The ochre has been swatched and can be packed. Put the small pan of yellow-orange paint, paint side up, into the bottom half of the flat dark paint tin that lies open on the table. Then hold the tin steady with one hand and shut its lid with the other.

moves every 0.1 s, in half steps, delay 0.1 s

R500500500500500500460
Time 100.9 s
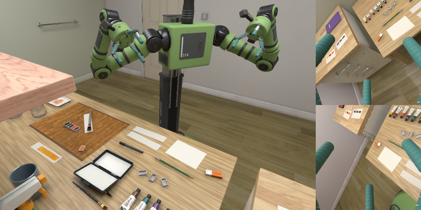C531 R481541410552548429414529457102e427575472 L590538435445549432431519570102e651570494

R499506496500500500460
R496516489502500500460
R489536471504500501460
R482560454506502503466
R477582439507502503500
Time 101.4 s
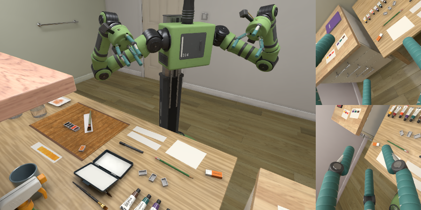C531 R480546406551550430414529457027e427578474 L590537435445549432431519570102e651570494

R473596430507504505500
R469604425509504506500
R469608425511504506500
R469610425513504507500
R469612427515504509500
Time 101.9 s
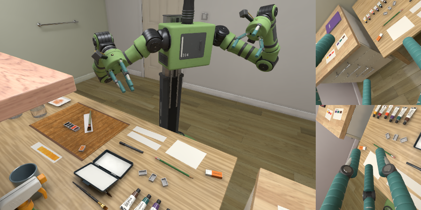C531 R474568390548557433412529461028e430583478 L590537435445549432431519570102e651570494

R469614429519506510500e492484488
R470614433520508512500
R471616440526510515500
R474618444529510518500
R476614455535510519500
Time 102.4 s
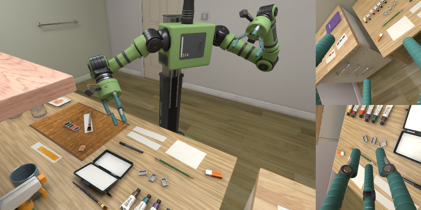C531 R468594376539572442408526470028e428578472 L590537435445549432431519570102e651570494

R480606466537512519500
R481592480539512522500
R485580491539512522500
R487568504539512522500
R490558512539514522500
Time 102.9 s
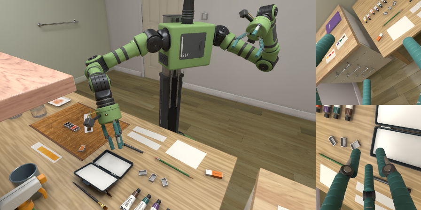C531 R465614372523590463403518484028e427565458 L590538435445549432431519570102e651570494

R494548521541514522500
R497542528541512522500
R502536531539510520500
R504530531535510519500
R503522527530508516500
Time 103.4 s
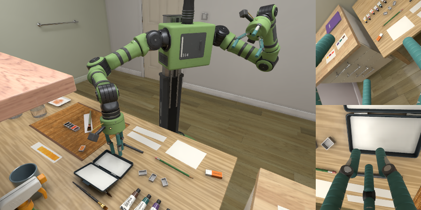C531 R464624377506599490400505497028e435568448 L590538435445549432431519570102e651570493

R502514521522506512500
R502508513
R501502506506502503500
R500502502
R500500500
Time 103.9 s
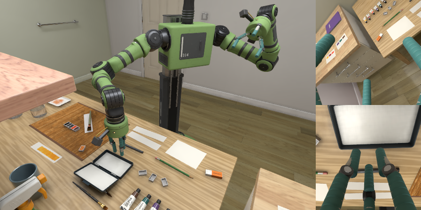C531 R464625380500600500400500500028e438570445 L590537435445549432431519570102e651570494

hold
hold
R496504501
R491510506
R486522512
R483534513
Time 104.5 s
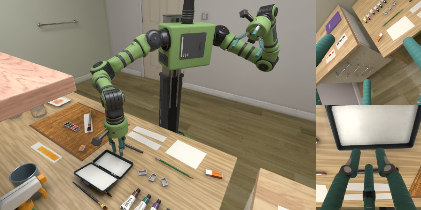C531 R463627381500600500400500501028e437570446 L590538435445549432431519570102e651570494

R488540510
R493542507
R497538504
R500534500
R500524500
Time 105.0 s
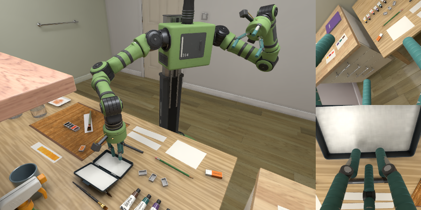C531 R461635382500600500400500500028e437572447 L590538435445549432431519570102e651570494

hold
hold
hold
R500500500500500500472
hold
hold
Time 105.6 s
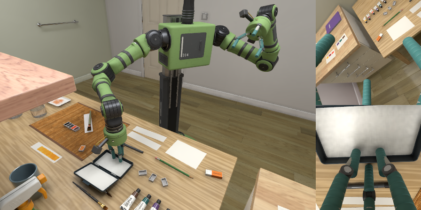C531 R461637382500600500400500500022e437573448 L590538435445549432431519570102e651570494

hold
hold
R500498500
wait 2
R500496500
R500488500
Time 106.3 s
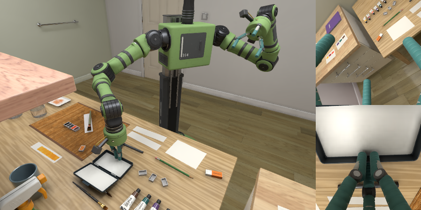C531 R461637382500600500400500500007e437573448 L590538434445549432431519570102e651570494

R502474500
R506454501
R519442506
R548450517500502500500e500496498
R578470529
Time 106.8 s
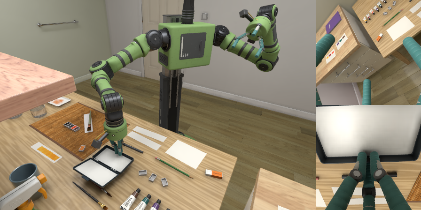C531 R464628383500600500400500501007e436570447 L590537435445549432431519570102e651570494

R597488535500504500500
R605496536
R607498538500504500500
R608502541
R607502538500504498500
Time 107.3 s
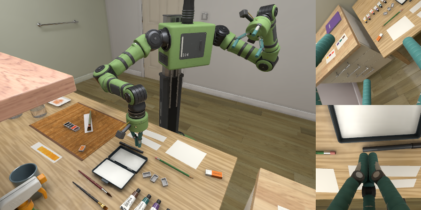C531 R486627391499600500400499503002e442576445 L590538435445549432431519570102e651570494

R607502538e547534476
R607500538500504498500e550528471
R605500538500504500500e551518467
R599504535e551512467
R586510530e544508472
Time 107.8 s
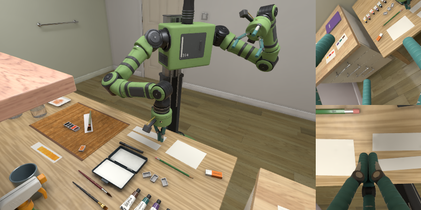C531 R509627400500600500400500506002e452582439 L590537435445549432431519570102e651570493

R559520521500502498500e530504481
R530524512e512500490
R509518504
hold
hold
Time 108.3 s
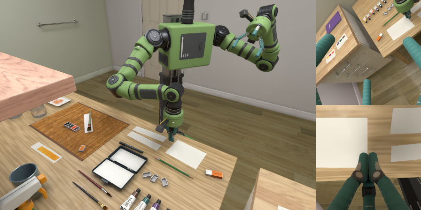C531 R517631403500600500400500507002e456582436 L590538435445549432431519570102e651570493

hold
R489500496500500500524
R475500491
R450500484500498500500
R429498476500496500500
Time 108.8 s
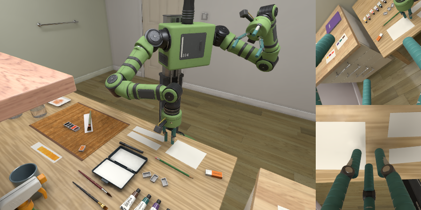C531 R514631401500600500400501507026e453581437 L590538435445549432431519570102e651570493

R404498470
R391498463500494500500
R383498460
R383498462500494500500
R391498463
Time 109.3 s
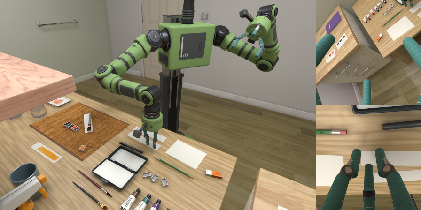C531 R491630394501600500400501503026e440571443 L590537435445549432431519570102e651570493

R404498468500496502500
R427498476
R452498485500498500500
R475500491500498500500
hold
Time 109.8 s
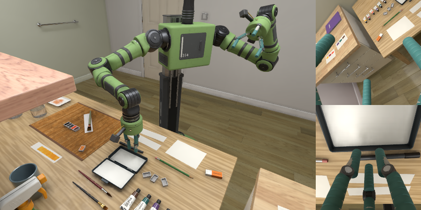C531 R476630389501600500400501501026e435565445 L590538435445549432431519570102e651570493

hold
R500500500
hold
R500500500500500500493
R498504498
R498512498
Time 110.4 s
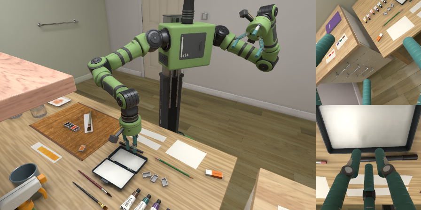C531 R475630388500600500400500501021e435565445 L590538435445549432431519570102e651570493

R498518498
R498522498
R498522498
R500524498
R500524500
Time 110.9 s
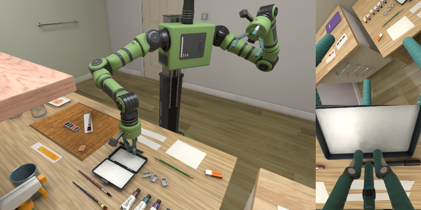C531 R475634388500600500400500501019e436567445 L590538435445549432431519570102e651570493

R500520500
R500512500
R500506500500500500481
R500504500
R500504500
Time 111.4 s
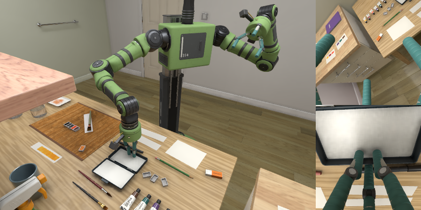C531 R475637388500600500400500501011e437569445 L590538435445549432431519570102e651570493

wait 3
R500502500
R500496500
R500488500
R500478500
R500470500
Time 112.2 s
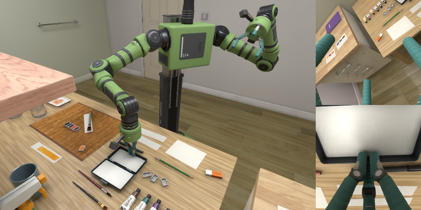C531 R475637388500600501400500501007e437568445 L590538434445549432431519570102e651570493

R500472500
R500476498
R500484498
hold
hold
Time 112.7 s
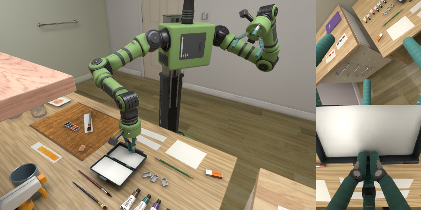C531 R475632388500600501400500501007e436566445 L590538434445549432431519570102e651570493

hold
R511498504
R527500509
R552500518498502502500
R573500524
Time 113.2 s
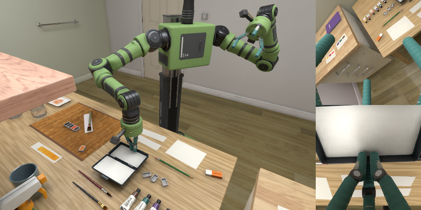C531 R478631389500600500400500501007e436567445 L590538435445549432431519570102e651570493

R586498528500504500500
R594498530
R594498530
R596498530500502500500
R596498530
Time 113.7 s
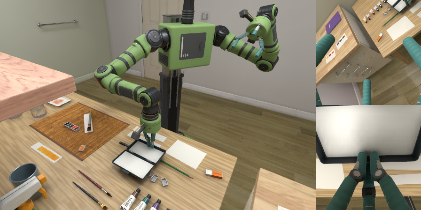C531 R496631395500600500400500503007e443573441 L590538434445549432431519570102e651570493

R596498530498502500500
R594498530500502500500
R590500529
R571514524500502500500
R550528517
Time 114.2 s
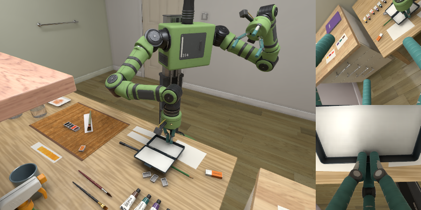C531 R518632402500600500400500505007e458583435 L590538435445549432431519570102e651570493

R525534509
R509530504
R502520500
R500510500500502500521
hold
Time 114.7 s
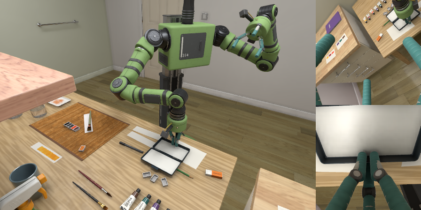C531 R521637403500600500400500505007e460585436 L590537435445549432431519570102e651570493

hold
hold
R498498500
R498488500
R496472499
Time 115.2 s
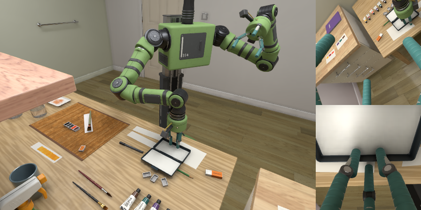C531 R521637403500600500400500506028e460585436 L590538435445549432431519570102e651570493

R482450499498502500500
R458438498496506499500
R421448495492510499500
R389468493490516498500
R367486491488518498500
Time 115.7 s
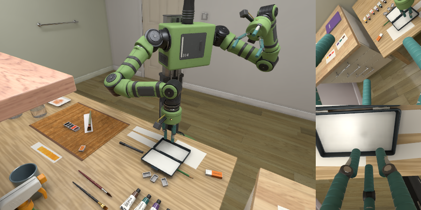C531 R510627402501600496401501511028e449578439 L590538435445549432431519570102e651570493

R361492492486520497500
R361492492486520497500
R361494492486520497512
R361496490488520498500
R363498491488518498500
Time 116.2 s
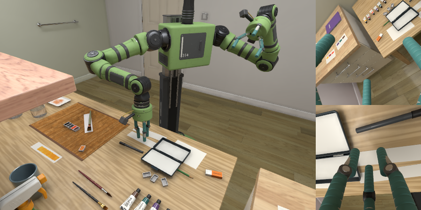C531 R480625400502599486404505526041e427552452 L590537435445549432431519570102e651570493

R363498491486518497500
R361500490486520497500
R359500490486520497500
R359502490486520497500
R359504490484520497500
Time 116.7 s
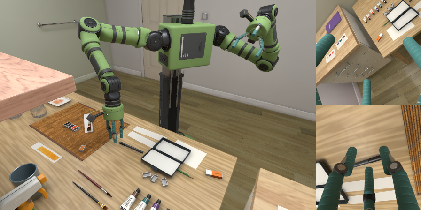C531 R450626398501597477408510539040e426524459 L590538435445549432431519570102e651570493

R361508490484520497500
R369508492486520497500
R381508492488518500500
R408506493492514500500
R438504496494508501500
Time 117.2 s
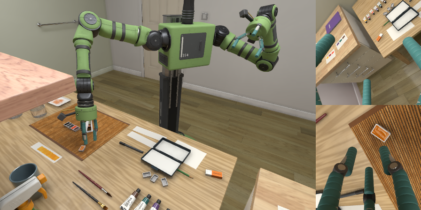C531 R423627396499594467415516550040e425522463 L590537435445549432431519570102e651570493

R468502498
hold
R498500500
hold
hold
R499510496
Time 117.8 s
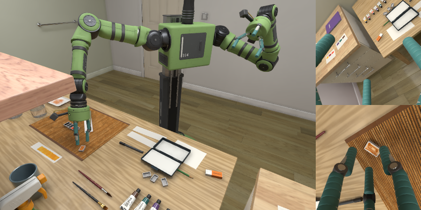C531 R419628396498594466416517551040e424523464 L590538435445549432431519570102e651570493

R500520492
R500532488
R501536486
R500534488
R500528490
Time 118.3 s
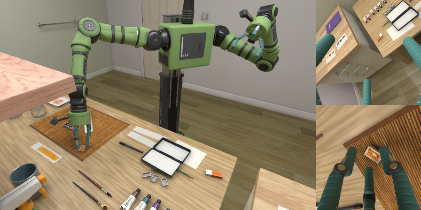C531 R419633394498594466416517551040e424527462 L590538435445549432431519570102e651570493

R499516494
hold
hold
hold
R500500500500500500481
hold
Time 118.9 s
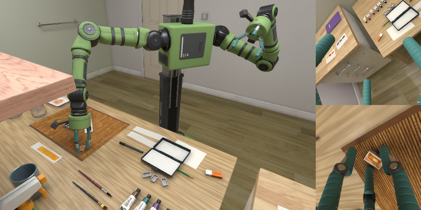C531 R419636393498594466416517551040e424531460 L590538435445549432431519570102e651570493

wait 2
R500500500500500500497
hold
R500498500
R500488500
R502474500
R512450500
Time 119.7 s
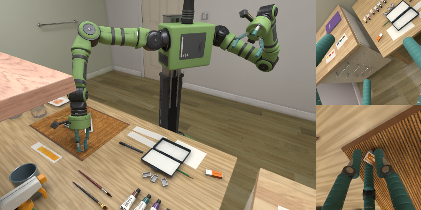C531 R418635393498594466416517551023e424530461 L590538434445549432431519570102e651570493

R528436501500498498500
R561444501500494500500
R595466502500490500500e513460496
R621490505500488500500e511482486
R630500502500488500500 L498502498500500500460
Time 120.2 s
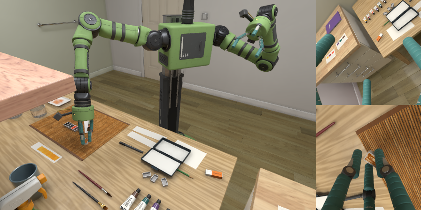C531 R427625393499594466414517548023e426521462 L590537435445549432431519570102e651570493

R632504502500490498500 L493510495500502498460
R632504502500490498500 L485520491501504496460
R632504502500490498500 L471542480501506494460
R632504502500488500500 L457562469501510492460
R632506502500488500500 L442584461502512488460
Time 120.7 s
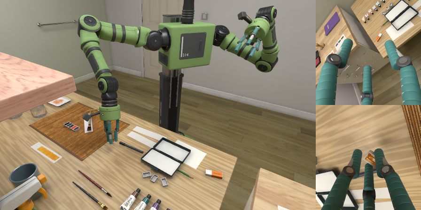C531 R456625394502594466410517541023e426526458 L588540433445550433433520571046e650571493

R630504502500488500500 L435592455503514486478
R632504502500488498500 L432600453503516486500
R630504502500488498500 L432600453503516486500
R632504502500488500500 L431600454503516486500
R630504502498488500500 L431598454501516484500
